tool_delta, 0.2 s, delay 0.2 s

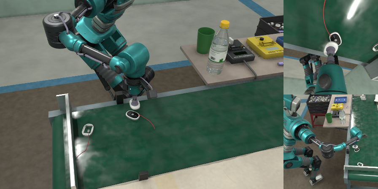R -17 592 636, -1 100 0, -67 -1 -74, 0. Camera 632, 1 65 76, 100 -1 0

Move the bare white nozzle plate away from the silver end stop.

R472563499500500500500
